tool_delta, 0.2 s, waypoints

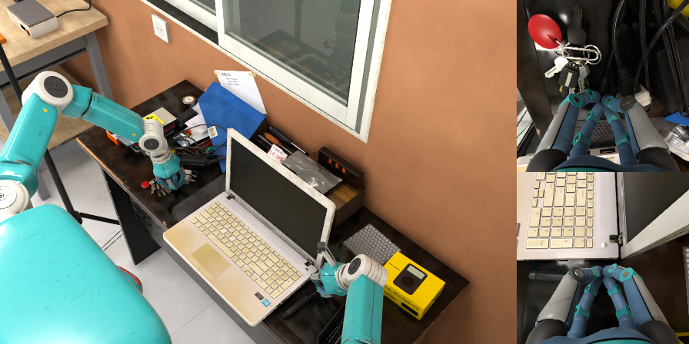R 131 1175 723, -39 81 43, 91 42 4, 4, tips 0 -9 123, 9 0 124, 0 9 123, -9 0 124. L -275 1194 1076, 18 98 3, -9 -2 100, 0, tips 0 7 123, 14 0 124, 0 -4 121, -6 0 122. Camera 1213, -2 73 69, 100 2 0

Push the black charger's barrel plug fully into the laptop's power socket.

R500500500500500500499t500500499i499500499m500499499r501500499 L493490503500500496500t500483489i474500483m500519486r521500485
